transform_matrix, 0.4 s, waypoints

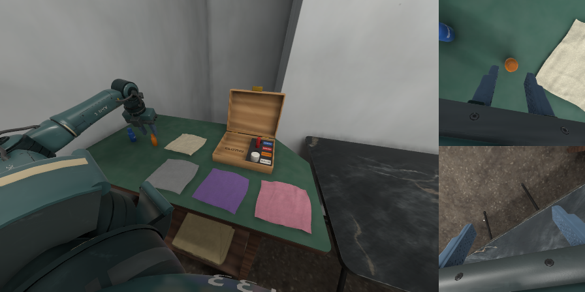R 378 -401 181, 0 0 -100, 0 100 0, 110. L 318 667 81, 24 19 -95, 60 -80 -1, 38. Base. Head 41 35. Camera 95 58 411, 61 54 -58, 66 -75 0
right matrix: -1.000 0.000 0.000 0.378 0.000 1.000 0.000 -0.401 0.000 0.000 -1.000 0.181; gripper: 0.110
left matrix: 0.764 0.601 0.236 0.318 0.570 -0.800 0.190 0.667 0.303 -0.011 -0.953 0.081; gripper: 0.038
base: 0.000 0.000 0.000
head: 0.720 0.619

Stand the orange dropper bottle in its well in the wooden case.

left matrix: 0.763 0.601 0.239 0.329 0.569 -0.799 0.192 0.675 0.307 -0.011 -0.952 0.035
base: 0.000 0.000 -0.001
